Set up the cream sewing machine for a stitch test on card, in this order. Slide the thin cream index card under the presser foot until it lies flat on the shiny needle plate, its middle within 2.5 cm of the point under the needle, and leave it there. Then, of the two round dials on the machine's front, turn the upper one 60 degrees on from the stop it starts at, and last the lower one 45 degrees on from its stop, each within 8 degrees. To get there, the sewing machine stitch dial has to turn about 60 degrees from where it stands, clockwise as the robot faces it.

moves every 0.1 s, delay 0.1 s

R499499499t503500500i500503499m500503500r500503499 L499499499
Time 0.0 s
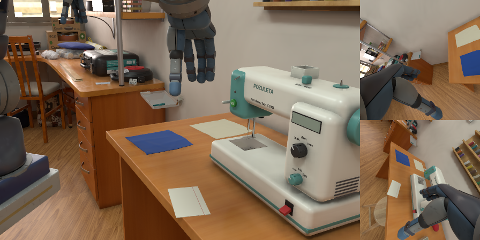C518 R500526375500600500531500595081t513490603i518589604m503590605r489590602e432451390 L421509511500600500469500405081t513510603i518411604m503411605r489410602e351446434

Rt517509501i501507497m500514496r498514494
Rt517517502i502506498m500514496
Rt514531502i502506498m500514495r497513493
Rt508533498i502506497m500514493r498512492
Rt506535493i501505497m501513492r498512491
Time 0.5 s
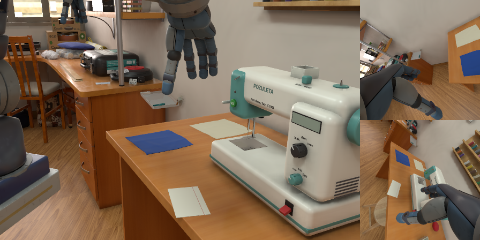C518 R500526374500600500531500595073t531517606i520596601m503608600r487607594e432450390 L421509511500600500469500405081t513510603i518411604m503411605r489410602e351446434

Rt504533488i501505497m501512493r499512491
Rt501530485i501505497m500508495r499509493
Rt499527483m500506497r499506494
Rt498521483i500506497m500505497
Rt499513485i500505497m500505497r500502497
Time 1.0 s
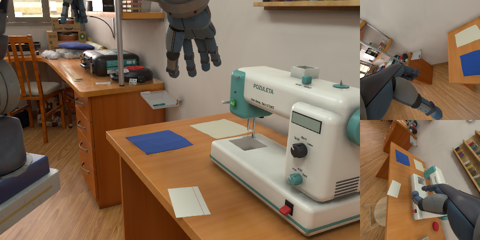C518 R500526374500600500531500595037t536562585i521601598m504622591r485620584e432450390 L421509511500600500469500405081t513510603i518411604m503411605r489410602e351446434

Rt505508486i500505497m500505496r500504495
Rt506505488i500505496m500505495
Rt506504489i501505496m500503497r500504495
Rt505504490i501505496
Rt504503493r500501498
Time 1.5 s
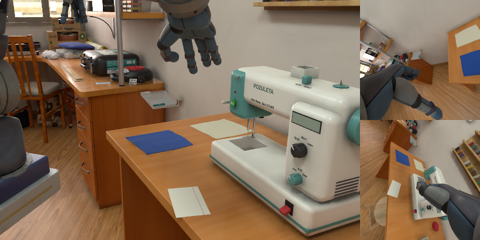C518 R500526374500600500531500595034t542572566i521607595m504629586r485623580e432450390 L421509511500600500469500405081t513510603i518411604m503411605r489410602e351446434

R499499499t503502495i500505496
Rt501502497i500505496
Rt501501498i500505496r500502497
Rt501501498i501505496
R499499499t501501497i501504496
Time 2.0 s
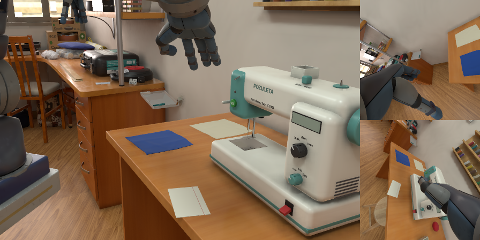C518 R500526374500600500531500595034t545575560i522613589m504629586r485622582e432450390 L421509511500600500469500405081t513510603i518411604m503411605r489410602e351446434

Rt501502497i501504496
R499494499i500504496e500495500 L500494499e500495500
R499487499i500504495e500488500 L500487499e500488500
R499480499i500504495e500482500 L499480499e500482500
R499475499i500504495e499479500 L499474499e499480499
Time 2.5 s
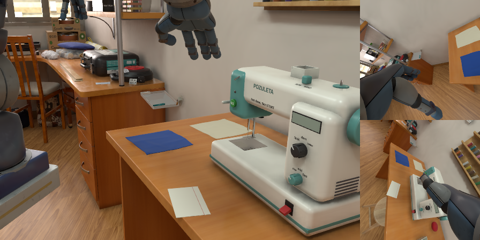C518 R500521374500600500531500595034t546577557i522617585m504629586r486622582e431446390 L421504511500600500469500405081t513510603i518411604m503411605r489410602e351442434

R499475499e499479500 L499474499e499479499
R499477499i501504495e500479500 L499477499e500479500
R500479499i501504495e501479500 L499480499e500479500
R500479499e500479500 L499478499e500479500
R499480499e500479500 L499479499e500479500
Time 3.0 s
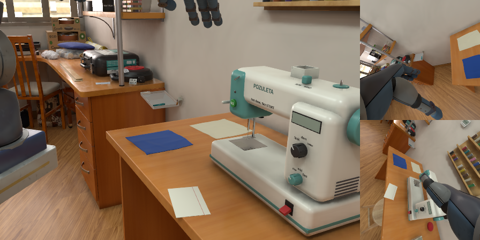C518 R500508374500600500531500595036t546577557i523621581m504629586r486622582e431434390 L421492511500600500469500405081t513510603i518411604m503411605r489410602e351430434

R499479499i500501499e500479500 L499479499e500479500
R499482499e501480500 L499482500e501479501
R499488499e502483499 L499488500e501483501
Rt499500500 L499495499
hold
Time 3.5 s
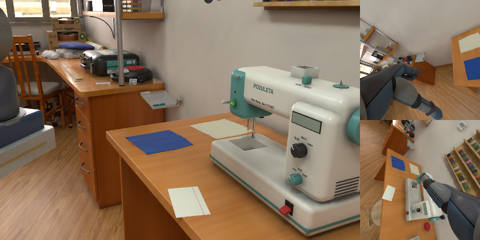C518 R500501374500600500531500595036t546577557i523622580m504629586r485622582e432425390 L421484511500600500469500405081t513510603i518411604m503411605r489410602e351421434

Rt499499499
hold
Rt499499499
Rt500499500
R499502498499501501500t501500500
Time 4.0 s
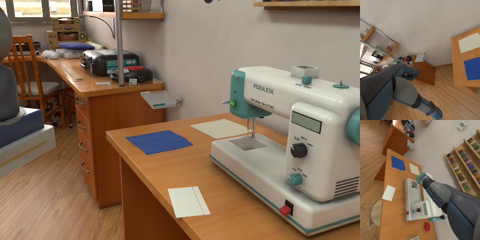C518 R500501374500600500531500595037t545576556i523622580m504629586r485622582e432426390 L421484511500600500469500405081t513510603i518411604m503411605r489410602e351421434

R500509495497503503500
R500516492495504505500
R500523489492506507500
R499530485489508509500t501500500
R499536482486509510500t501500501e514506495
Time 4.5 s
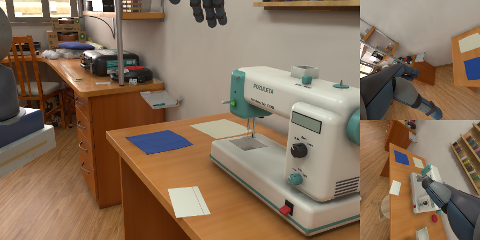C518 R500511369488599488539516591037t546576557i523622580m504629586r485622582e436427389 L421484511500600500469500405081t513510603i518411604m503411605r489410602e351421434

R499539479484510510500e516507494
R499542477481510509500t499500500e519509496
R501544476479509507500e522511497
R503545475479508504500e524513497
R505545477479507501500e525514498
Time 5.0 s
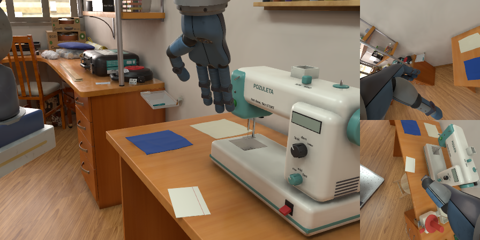C518 R500535356469586459549551571037t546576557i523622580m504629586r485622581e447433387 L421484511500600500469500405081t513510603i518411604m503411605r489410602e351421434

R509545480479505498500t501500500e526516499
R513544485481502495500t502500500e526518499
R517543493485499491500e526519500
R520543501490496488500t499500500e526520502
R521543512495494486500t499500500e526521503
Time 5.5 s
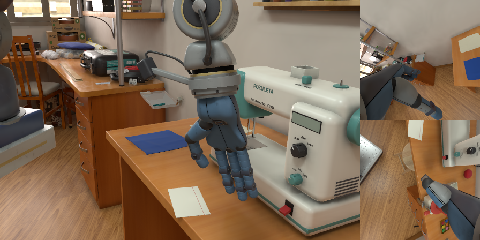C518 R508559350477573435558564551037t547576557i523622580m504629586r485623581e462443386 L421484511500600500469500405081t513510603i518411604m503411605r489410602e351421434

R519543522500493485500e525522503
R517542533506491486500e524523504
R512540543512491488500t501500500e522523504
R505537551516491490500e520523505
R498533555519491492500e519523505
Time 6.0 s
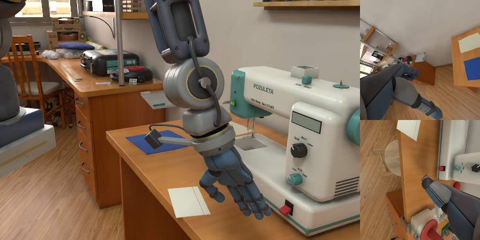C518 R517582370505583445561541567037t547576557i523622580m504629586r485623581e475455389 L421484511500600500469500405081t513510603i518411604m503411605r489410602e351421434

R491529557522492495500t499500500e517522505
R485524556523493499500t499500500e515521504
R480519553523494501500e513520504
R478513548522495503500e511518504
R477508541519495505500t501500500e509515504
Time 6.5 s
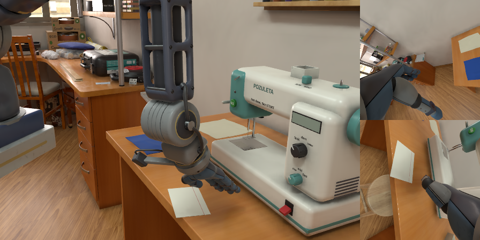C518 R509595401511598484553508585037t546576557i523622580m504629586r485623581e483467392 L421484511500600500469500405081t513510603i518411604m503411605r489410602e351422434

R479505534516496505500t502500500e508512503
R482503526513498504500e506511502
R486501517510498503500t499500500e504508501
R492499509506499502500
R496499503
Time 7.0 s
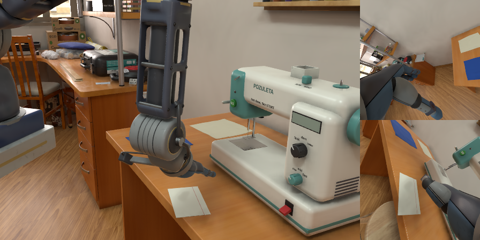C518 R500597414504600506549493587037t546576557i523622580m504629586r485623580e485471393 L421484511500600500469500405081t513510603i518411604m503411605r489410602e351421434

hold
Rt501500500
R500499499t502500500
hold
Rt499500500
R499504499
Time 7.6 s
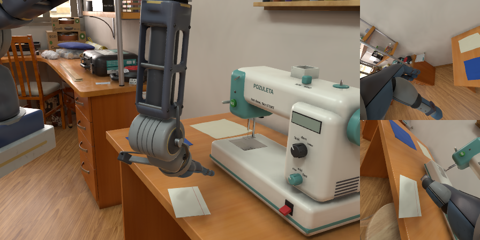C518 R500597415504600506549493587037t547576557i523622580m504629586r485623580e485471393 L421484511500600500469500405081t513510603i518411604m503411605r489410602e351421434

R500515499
R500523498
R500526498t501500500
R500524499t502500500
R500520499
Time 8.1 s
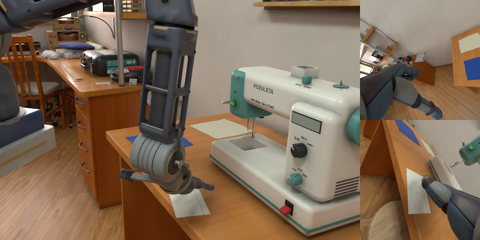C518 R500608414503600506549493587037t547576557i523622580m504629586r485623580e490483393 L421484511500600500469500405081t513510603i518411604m503411605r489410602e351421434

R499513499500500500500t499500500
R497506498
R494501497m500498502
R490500495m500497504
R487500493t501500500m501495505
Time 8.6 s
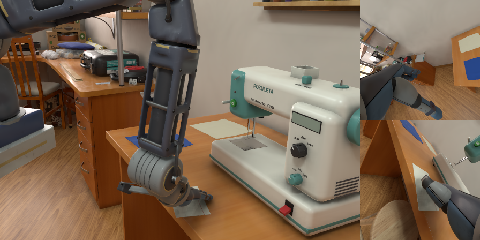C518 R498612413504600507549492587038t546576557i523622580m503631583r485623580e491487391 L421484511500600500469500405081t513510603i518411604m503411605r489410602e351421434

R486500492t502500500m502494506
R488496494
R493490496t499500500m503492509r500500499
R498482498m502493508
R500475499t499500500m500497504
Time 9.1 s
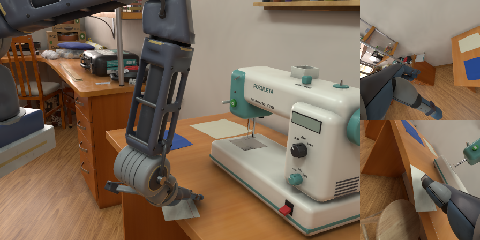C518 R494608411504600506549493587034t546577557i523622580m506624591r486622582e490483390 L421484511500600500469500405081t513510603i518411604m503411605r489410602e351421434

R499476500m498503497r499502497
R499487500t501500500m498505494
Rt502500500
Rm500503497r500503496
Rt499500500
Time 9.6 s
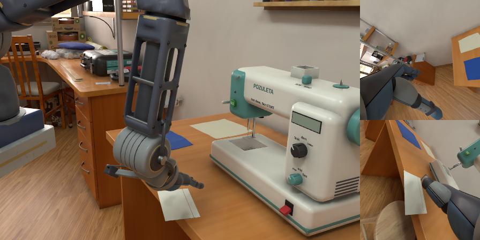C518 R494602411503600506549493587036t548576557i523622580m504628586r485622582e487477391 L421484511500600500469500405081t513510603i518411604m503411605r489410602e351421434

R498499497503499499500t507491508i496475520m499465519r504467519
R495500492509499495500t510477523i495455526m499449520r504456521
R492500488513500492500t500462536i496456521
R491500487515501492500t474453538i498469508m500478502
R491500487516500492500t456457527i499483501m500488500r501487500 L499499499
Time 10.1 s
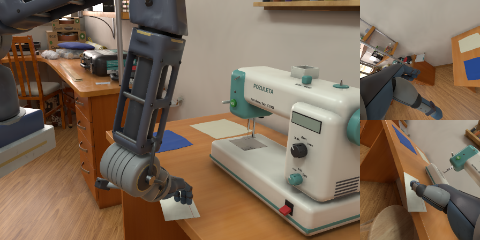C518 R491602408512597523547474584023t550542592i518576605m503580605r489580602e487484378 L421484511500600500469500405081t513510603i518411604m503411605r489410602e351421434

R491500487516500491500i500488500m500488500r500488500
R491500487515500491500i500495500m500488500r500488500
R491501488515500492500t493496500i500501500m501500500r500494500
R492501489515500492500i500498500m500495500r500496500
R494502492515500492500t498499500
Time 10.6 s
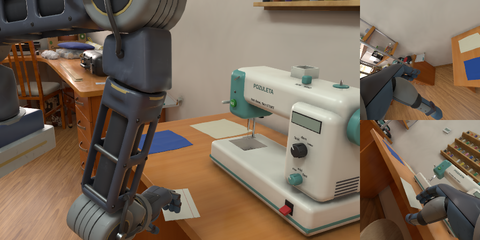C518 R487602402527583549540444573041t513515605i518567605m504569606r489566602e483499359 L421484511500600500469500405081t513510603i518411604m503411605r489410602e351421434

R496502495515500491500t499499500
R498503498515500491500
R500503500515500492500
R500503501516500492500
R500503501516500492500
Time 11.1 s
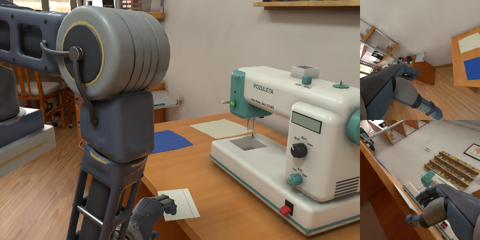C518 R487603402538560570529420553037t512514605i518564605m503564606r489565602e477517350 L421484511500600500469500405081t513510603i518411604m503411605r489410602e351421434

R500504501515501492500
R501503501512501493500
R500501500506500496500
hold
hold
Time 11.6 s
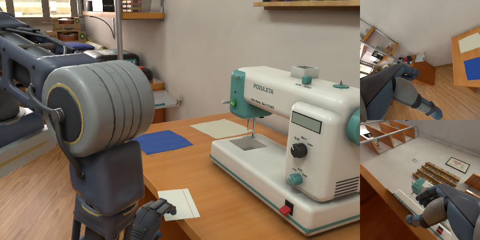C518 R488604403543544579521410538037t512514605i518564605m503564606r489565602e474528348 L421484511500600500469500405081t513510603i518411604m503411605r489410602e351421434

R503500506501500500500t500505500i500495500m500495500r500495500
R506500511502500499500m500494500
R507501514503500498500t500505500i500495500m500494500r500495500
R508500514503500498500t500505500i500495500m500494500r500495500
R507500513502500499500t500505500i500495500m500494500r500495500
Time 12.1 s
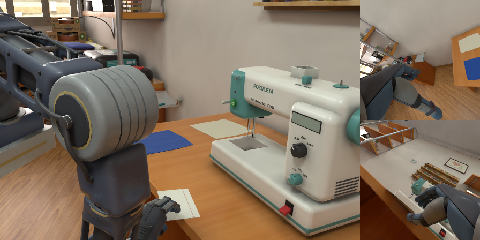C518 R491604409544540580519408535026t512520605i518558605m503557606r489559602e476530351 L421484511500600500469500405081t513510603i518411604m503411605r489410602e351421434

R506500512502500499500t500505500i500495500m500494500r500495500
R504500508t500505500i500495500m500494500r500495500
Rt500506500i500495500m500494500r500495500
Rt500506500i500495500m500494500r500495500
Rt500506500i500494500m500494500r500494500
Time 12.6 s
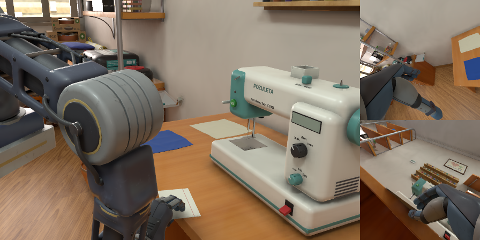C518 R493605412544538581519408533009t512528605i518551606m503548606r489551602e476532353 L421484511500600500469500405081t513510603i518411604m503411605r489410602e351421434

Rt500506500i500494500m500494500r500494500
Rt500506500i500494500r500494500
Rt500505499i500495499m500498499r500495500
Rt501506497m500497498r500492500
Rt501511496i499495498m501496498
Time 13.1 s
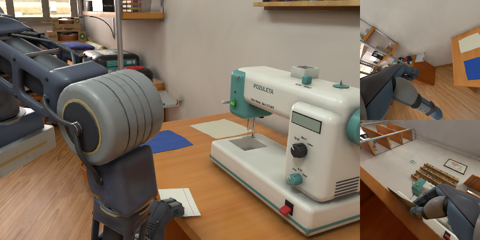C518 R493605412544538581519408533000t513533605i518544606m503543606r489542603e476532352 L421484511500600500469500405081t513510603i518411604m503411605r489410602e351421434

Rt501514495i499494497m501495498
Rt501513495i499493497r501497499
R500497499t501513495
R499488500i500492497
R499478501500501499500
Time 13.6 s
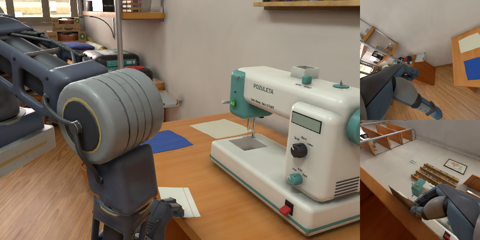C518 R493603412545538581519408533000t513534604i517544605m504542605r489539603e477530352 L421484511500600500469500405081t513510603i518411604m503411605r489410602e351421434

R500470506500504499500
R501466511499507499500
R501462516499509498500
R501459520499511497500
R501458522498512497500
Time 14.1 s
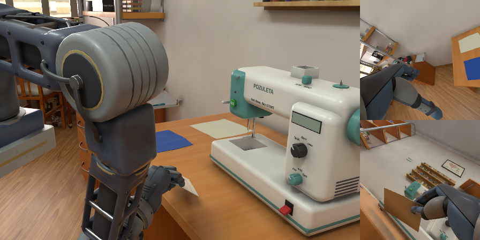C518 R494584419557538573520408532000t513535604i518544605m504542605r490539603e478515351 L421484511500600500469500405081t513510603i518411604m503411605r489410602e351421434

R500461520498511497500
R500476512499506498500
R500491503
Re498500497
hold
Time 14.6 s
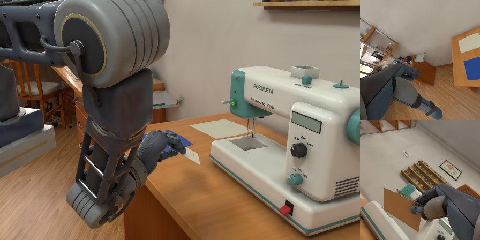C518 R495573424565538566521408532000t513535604i518544605m504542605r490539603e478508351 L421484511500600500469500405081t513510603i518411604m503411605r489410602e351421434

hold
R501492522499507499500
R504485545498515498500
R505483553498518498500
R506484551498517498500
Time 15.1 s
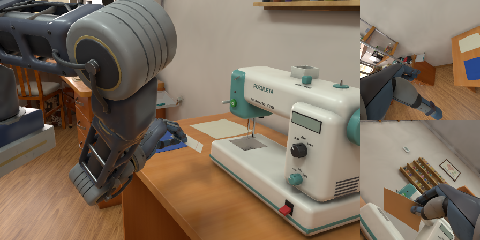C518 R497569440576538553525408530000t513535604i518544605m504542605r490539603e483515358 L421484511500600500469500405081t513510603i518411604m503411605r489410602e351421434

R510489545497517499500e513534532
R516496538498518499500e505544523
R525504528499518499500e501543522 L499499499
R531512520500518500500t500511496r500498498e501536526
R529517516500514501500e501528525
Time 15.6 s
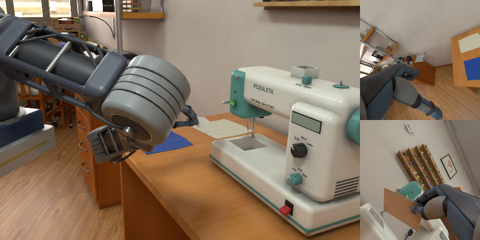C518 R508569458589538524533408523000t513535604i518544605m504542605r489538602e486535373 L421484511500600500469500405081t513510603i518411604m503411605r489410602e351421434

R525520513500510502500e500522519
R521521509500506504500
R517522506500502505500e501506512
R514520506501500505500e502502510
R512517505501501505500
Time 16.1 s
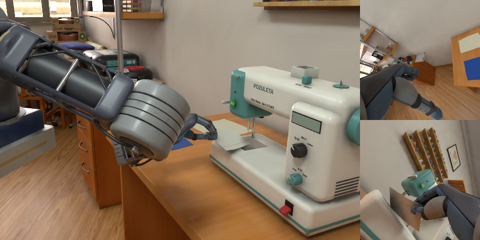C518 R520581463588544515541411519000t513534604i518544605m504542605r489538602e486542381 L421484511500600500469500405081t513510603i518411604m503411605r489410602e351421434

R511514504501501506500
R510511504501501505500
R506506502501501503500
hold
hold
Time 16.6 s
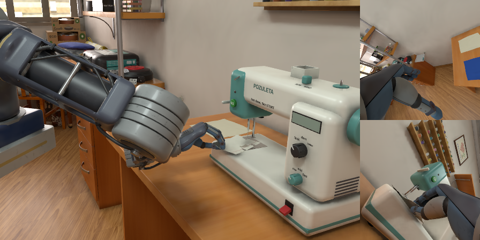C518 R524586465585550514548414517000t513534605i518544605m504541605r489538601e486544383 L421484511500600500469500405081t513510603i518411604m503411605r489410602e351421434

hold
hold
Rt499510496i499494497m500498499r501499500
Rt500503499i500498499m500499500r500499500
Rt500499500i500501500m500501500r500501500
Rt500497500i500503500m500504500r500501499
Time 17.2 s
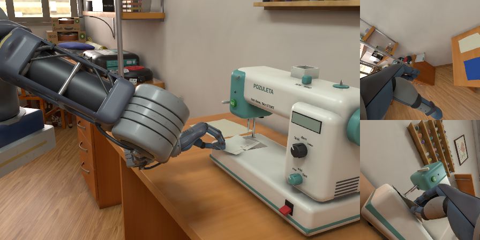C518 R524586465585550514548414517000t513533605i518545605m504542605r489538602e486544382 L421484511500600500469500405081t513510603i518411604m503411605r489410602e351421434

Rt500495500i500504500m500506500r499505500
Rt500488500i500514500m500516501r498522501
Rt500474500i500522501m500529501r498530501
Rt499466499i500527501m500532500r500533501
Rt500471499i500531499m500532499r501531500
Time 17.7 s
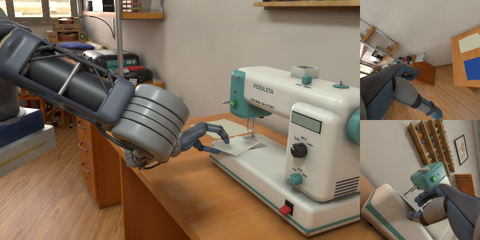C518 R524586465585550514548414517046t513509605i518567606m504570607r487567603e486544382 L421484511500600500469500405081t513510603i518411604m503411605r489410602e351421434

Rr502521499
Rt500492499r502512499
Rt500496499i500503499r501506499
hold
R493499498500499505500
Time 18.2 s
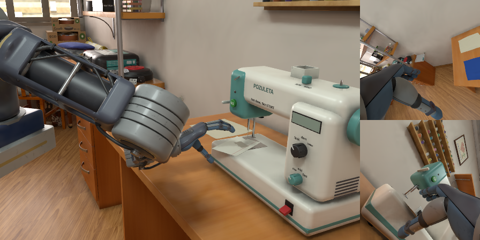C518 R524586465585550514548414517081t513490603i518588605m504589605r489590602e486544382 L421484511500600500469500405081t513510603i518411604m503411605r489410602e351421434

R484501496499498511500
R480502494499498515500
R479502494499499516500
R479501494499499515500
R478502494499498515500e503486493
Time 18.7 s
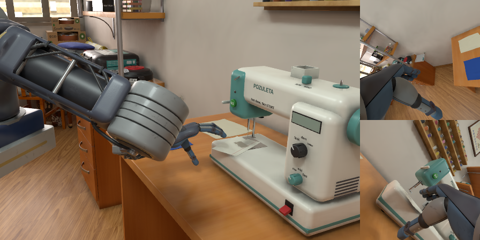C518 R514588462569570515567429520081t513490603i518589604m504590605r489590602e485541376 L421484511500600500469500405081t513510603i518411604m503411605r489410602e351421434

R480504494499498514500e503486496
R483506496499499512500
R488510496500500508500
R492514497500500504500
R500510499
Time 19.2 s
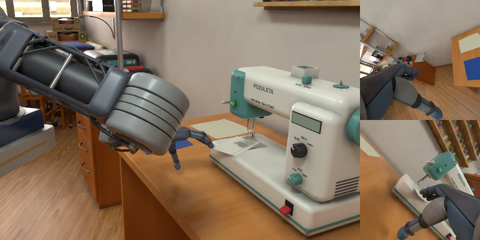C518 R505594460555582515579443522081t513490603i518589604m504590605r489590602e485539374 L421484511500600500469500405081t513510603i518411604m503411605r489410602e351421434

R507503502
R511499503
R512499504
R513499504
R512498503e501498501
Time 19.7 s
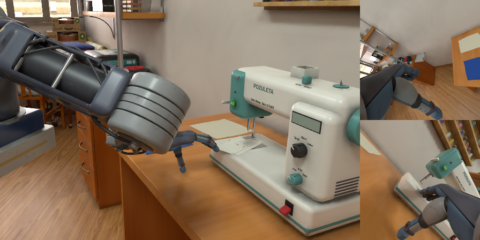C518 R511595462555582515579443522081t513490603i518589604m504590605r489590602e486538376 L421484511500600500469500405081t513510603i518411604m503411605r489410602e351421434

R508498502e500500499
hold
R494495497
R485489493
R486490493
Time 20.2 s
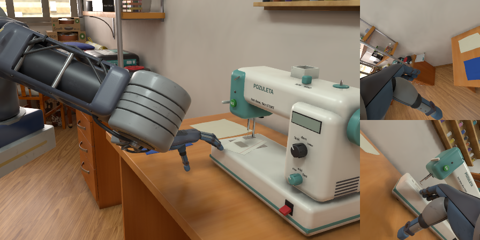C518 R511593462555582515579443522081t513490603i518589604m504590605r489590602e486537375 L421484511500600500469500405081t513510603i518411604m503411605r489410602e351421434

R493495496
hold
hold
R495484496502500495500t500502501i500498501m500498500r500498500
R493470492505500489500t500511501i500488501m500488500r500488500e498496492
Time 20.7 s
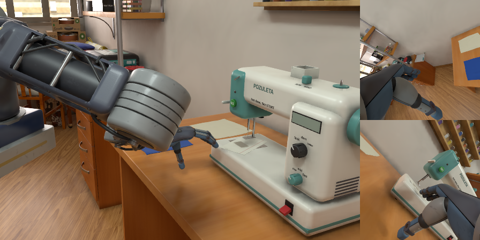C518 R508589460557580516577440522081t513490603i518588604m504589605r489590602e486536374 L421484511500600500469500405081t513510603i518411604m503411605r489410602e351421434

R500470487508501487500t500512501
R510476484511502488500t500511501i500489500m500489500r500489500
R516480481513502488500i500491500m500489500r500489500
R519483479514501488500i500496500m500495500r500495500
R520483476514501488500t500503498i500496500m500495500r500495500
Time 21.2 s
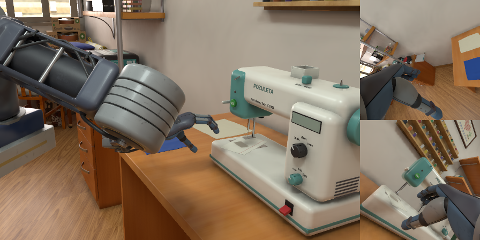C518 R514576452574560529562422505056t513504605i518572606m504572606r489572602e483533364 L421484511500600500469500405081t513510603i518411604m503411605r489410602e351421434

R520483473514502488500i500501500m499500500e487500476
R519485470514502489500t500501500i500497500m500497500e488497478
R519486468514502489500t499503500i500498500m500498500e494489485
R520486464514502488500t500503500i500499500r500499500e494489487
R520488461513502488500t500509499i500497499m500498499e488497482
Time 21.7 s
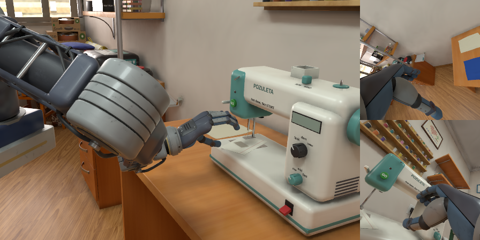C518 R526567436586534539543412481050t513507605i518569606m504570606r489570602e478530354 L421484511500600500469500405081t513510603i518411604m503411605r489410602e351421434

R521491458513502489500t500501500i500499500m500499500
R521493456513502490500t499500500i500501500m500501500
R522497454512502491500t500498500i500502500m500501500e490498487
R522500454510501491500i500501500e496494493
R523502454508501492500
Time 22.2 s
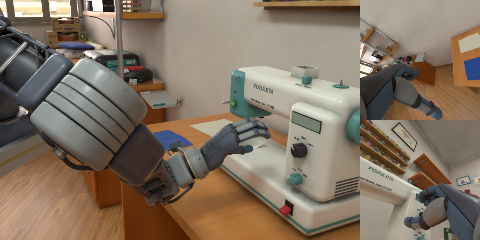C518 R538564412591508541526412461047t513509604i518570605m504569605r489570602e472529346 L421484511500600500469500405081t513510603i518411604m503411605r489410602e351421434

R522504458507501494500
R514503474505501497500
R504501491
R500499498
R499499499
